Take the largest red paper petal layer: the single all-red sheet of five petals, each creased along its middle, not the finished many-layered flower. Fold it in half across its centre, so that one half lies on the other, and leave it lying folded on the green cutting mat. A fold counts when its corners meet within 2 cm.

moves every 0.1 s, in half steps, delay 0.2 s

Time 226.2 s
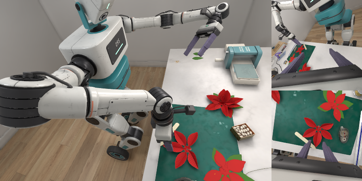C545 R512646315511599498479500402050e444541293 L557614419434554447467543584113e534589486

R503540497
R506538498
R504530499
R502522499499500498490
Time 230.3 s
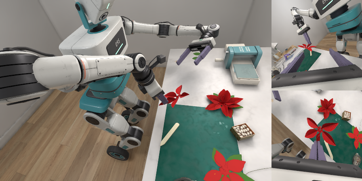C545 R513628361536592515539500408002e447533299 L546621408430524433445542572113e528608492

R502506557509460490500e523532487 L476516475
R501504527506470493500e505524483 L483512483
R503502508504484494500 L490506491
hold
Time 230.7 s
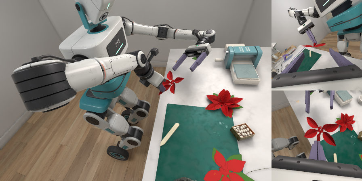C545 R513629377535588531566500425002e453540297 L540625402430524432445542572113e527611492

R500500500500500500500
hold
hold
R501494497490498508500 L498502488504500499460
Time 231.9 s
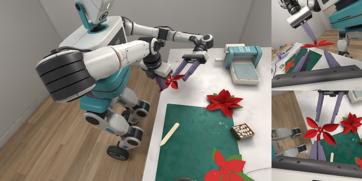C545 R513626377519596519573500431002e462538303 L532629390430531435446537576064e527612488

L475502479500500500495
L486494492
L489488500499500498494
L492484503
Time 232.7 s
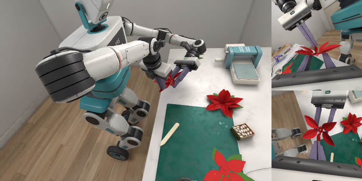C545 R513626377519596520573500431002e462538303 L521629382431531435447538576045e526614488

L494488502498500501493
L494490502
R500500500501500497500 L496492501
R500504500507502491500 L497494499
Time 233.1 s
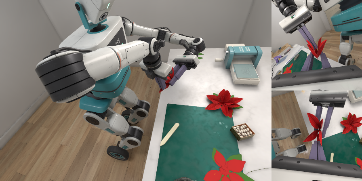C545 R513626377519596520573500431002e462538303 L519626382431531435447538575028e526613489

R498508501514504486500
R498510501519504482500
R499510503521506482500
R499510503519506482500
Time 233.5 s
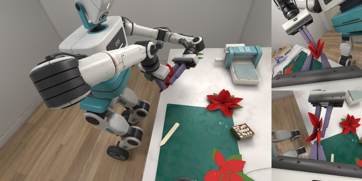C545 R513627377527593526571499430002e456541298 L519625382431531435446538575028e526613489

R499510503517504483500
R498506501511502490500
hold
L501500502
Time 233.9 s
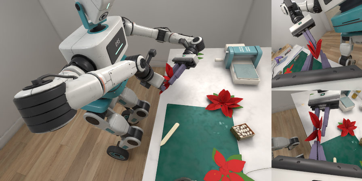C545 R513630377539584537569500427002e449547291 L519625382431531435446538575028e526613489

hold
hold
L499506498502500499490
L501510496502500499490
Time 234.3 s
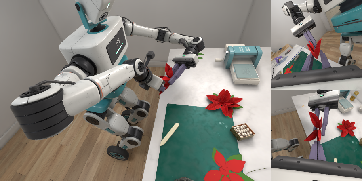C545 R513629377540584538568500427002e449547291 L519625382431531435446538575028e526613489

L501508496500500500490
hold
L499500498500500500490
L499500498500500500491
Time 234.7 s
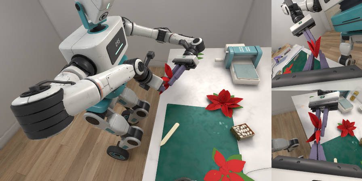C545 R513630377540584538568500427002e449547291 L519626382431531435446538575018e526614489

L500500500500500500491
L500500500500498500495
R499500503
L502500499500500500500
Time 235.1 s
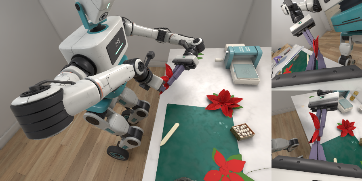C545 R513629377540584537568500427002e449547291 L519626382431531435446538575008e526614489

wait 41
L500500500500500500527
hold
hold
hold
hold
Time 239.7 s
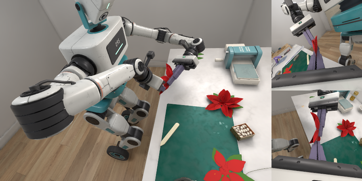C545 R513629377540584538568500427002e450547291 L519626382430531435447538576003e526614489

hold
L497498499500500500524
L481486494
L467472491500500500493
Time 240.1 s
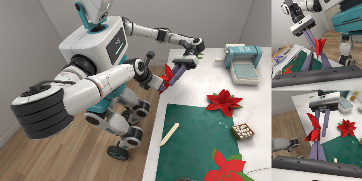C545 R513629377539584538569500427002e450547291 L519626381430531435446538576040e526614489

L462466490
L468466493
L480478497
hold
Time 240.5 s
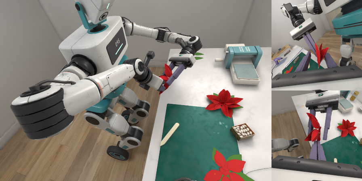C545 R513629377540584538569500427002e450547291 L512620380431531435447538576054e526613490

hold
L500500500500500500460
L498500501500500500460
L500500500500500500477
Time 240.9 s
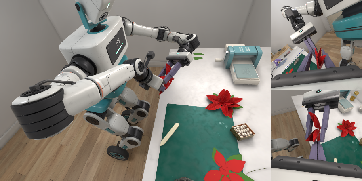C545 R513630377540584538569500427002e450547291 L510619379431531435446538576033e526612490

hold
L500500500500500500522
hold
hold
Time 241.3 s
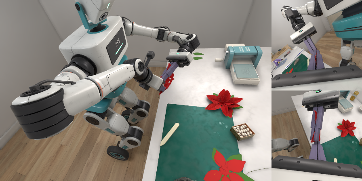C545 R513629377540584538568500427002e450547291 L510618379431531435446538576002e526612490

hold
hold
hold
L503502501
L516516503
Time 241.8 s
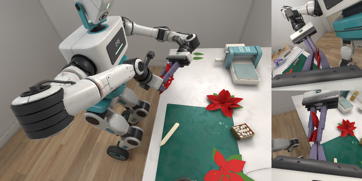C545 R513629377540584538569500427002e450547291 L510619379431531435446538576024e526612490

L527530503
L518522502
L507508502
hold
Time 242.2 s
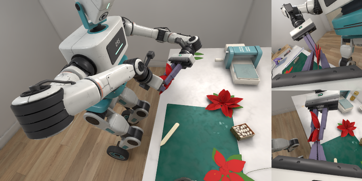C545 R513630377540584538569500427002e450547291 L514623380430531435446538576024e526614489

L500500500500500500476
hold
hold
hold
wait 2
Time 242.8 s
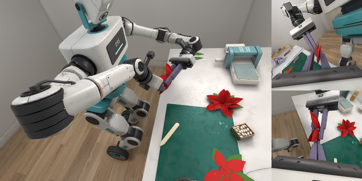C545 R513629377540584538569500427002e450547291 L514623380430531435446538576005e526614489

L502500499500500500540
L502500499500500500540
L500500500500498500540
L500500500500498500540
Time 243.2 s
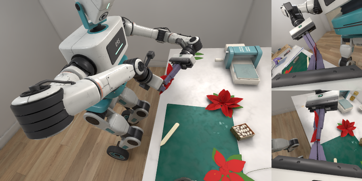C545 R513629377540584537568500427002e450547291 L514623380430531435447537576002e526614489

L500500500500500500529
hold
L497498499500500500518
L487484498
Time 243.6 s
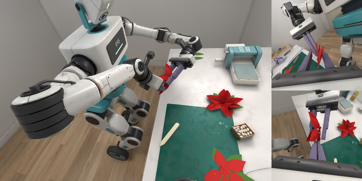C545 R513630377539584538569500427002e450547291 L514623380431531435446537575042e526614489

L473470497500500500490
L468462495e505484509
L469464496
L480478499
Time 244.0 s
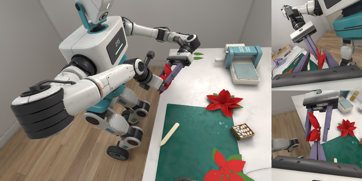C545 R513629377540584538569500427002e450547291 L510618379431531435446537575060e526613490

hold
hold
L500500500498500501460
L499500498500500500460
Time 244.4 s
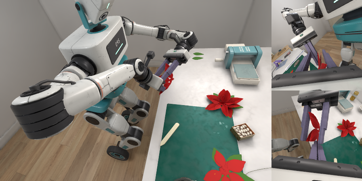C545 R513630377540584538569500427002e450547291 L507615379431531435446537575050e527611491

L500500500500500500471
L500500500
hold
hold
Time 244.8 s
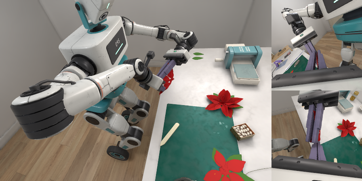C545 R513629377540584538569500427002e450547291 L507615379431531435446538575010e527611491

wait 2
L500500500500500500540
L500500500500500500540
L500500500500500500540
L500500500500500500540
L500500500500500500540
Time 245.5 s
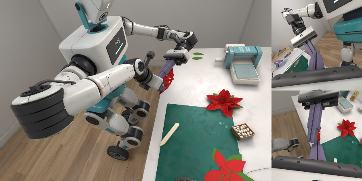C545 R513629377540584538569500427002e450547291 L507615379431531435446538575002e527611491

L500500500500500500529
hold
hold
hold
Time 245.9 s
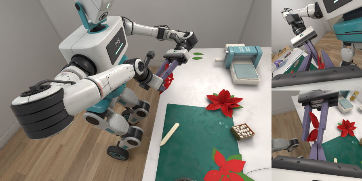C545 R513629377540584538569500427002e450547291 L507615379431531435446538575042e527611491

hold
hold
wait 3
R489500481 L504484511500500500522
R480500456 L511466524500500500540
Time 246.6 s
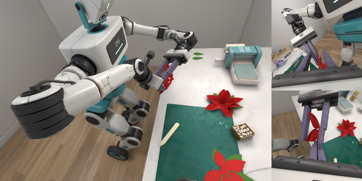C545 R513629377540584538569500427002e450547291 L507615379431531435446538575050e527611491

R482498428498502501500e418552462 L524450536499500498540
R493500407492504501500 L537442548500502500540
R509504397477512500500 L552442554500500500540
R522506392460520502500 L558448553500500500537
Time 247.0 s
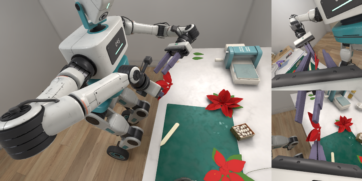C545 R510629363540584536568499426002e433557284 L512605387431531435446538575073e528606495

R532510390449524501500 L564458553
R540516389449526501500e553452523 L565464549
R544522392449526500500e570458530 L556474537
R546530398449526500500 L541482525
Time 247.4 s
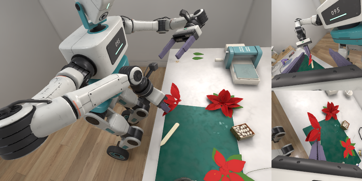C545 R516632339542591501555475421002e437551287 L526595398431531435446538575110e529600498

R545540407449526500500 L522492513
R541550421451524499500
R533566439459520498500
R525574457470514498500e603542548
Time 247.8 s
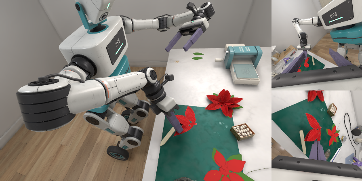C545 R525641319538584460541447426002e459545297 L531592402431531435446538575110e530598497

R515558477482508498500e565540525
R506536493
R502516499
hold
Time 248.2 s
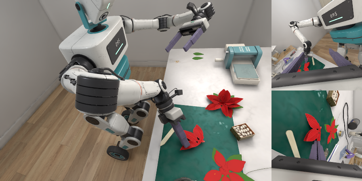C545 R528653313535576446535436432002e473551303 L531592402431531435446538575110e530598497

hold
hold
R500500500500500500510
R500500500500500500508
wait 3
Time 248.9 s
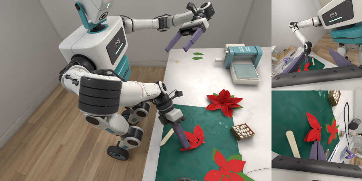C545 R528654313535576446535436432002e473552303 L531592402431531435446538575110e530598497

hold
R498496501500500500507
R496488499
R495484498500500500527
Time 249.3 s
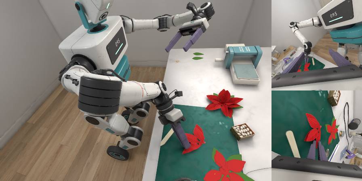C545 R528653313535576446535436432009e473552303 L531592402431531435446538575110e530598497

R494484496
R494486496500500500528
R494486496
R495490498498500501512
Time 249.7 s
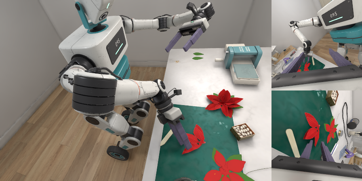C545 R527650313535576446535436432052e471549302 L531592402431531435446538575110e530598497

R497494499
R500488500505500502500
R500476500514500508500
R497456503521500516517e447478477
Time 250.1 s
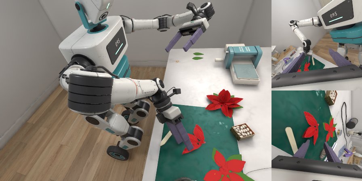C545 R526648312535577446536436432064e470548302 L531592402431531435446538575110e530598497

R495438510529500521500e435478473
R490428521537500525523
R486424531539500526500
R485436533534498522514
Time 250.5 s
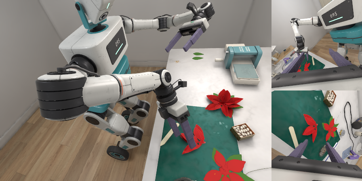C545 R525635314522591465544458420102e456543296 L531592402431531435446538575110e530598497

R489458528523498515500e486506490
R492474524514498510500e502548476
R492484514509500507500e505570468
R496492499e501544480
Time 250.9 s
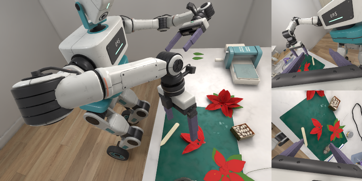C545 R522624321511598484549480415116e452546293 L531592402431531435446538575110e530598497

hold
R500500500500500500500
hold
hold
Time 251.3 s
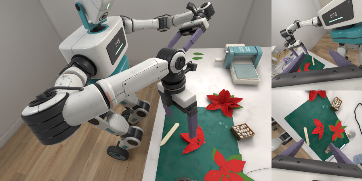C545 R522623321510598485549483415116e452552290 L531592402431531435446538575110e530598497

hold
hold
hold
hold
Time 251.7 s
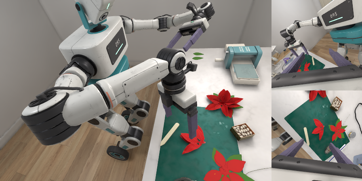C545 R522623321510598486549483415116e452552290 L531592402431531435446538575110e530598497

hold
hold
hold
hold
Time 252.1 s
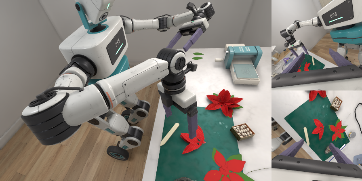C545 R522623321510598485549483415116e452552290 L531592402431531435446538575110e530598497

done
